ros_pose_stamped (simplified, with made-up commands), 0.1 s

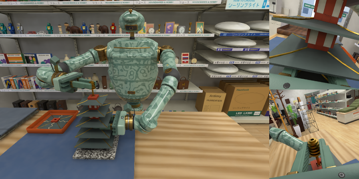R 609 -92 301, 17 98 -6, 99 -17 -1, 21. L 609 -82 133, 9 -100 0, -100 -9 0, 45. Base. Camera 1048 128 459, -93 -11 -36, -11 99 0
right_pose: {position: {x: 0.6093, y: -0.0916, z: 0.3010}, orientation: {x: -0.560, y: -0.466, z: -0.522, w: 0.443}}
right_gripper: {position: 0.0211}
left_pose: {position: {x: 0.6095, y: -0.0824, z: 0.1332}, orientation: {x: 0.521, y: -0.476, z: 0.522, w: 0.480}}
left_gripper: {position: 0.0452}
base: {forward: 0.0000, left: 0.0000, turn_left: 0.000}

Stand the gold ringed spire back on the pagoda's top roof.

right_pose: {position: {x: 0.6095, y: -0.0908, z: 0.2953}, orientation: {x: -0.560, y: -0.466, z: -0.522, w: 0.444}}
right_gripper: {position: 0.0007}
left_pose: {position: {x: 0.6093, y: -0.0823, z: 0.1335}, orientation: {x: 0.520, y: -0.476, z: 0.522, w: 0.480}}
left_gripper: {position: 0.0352}
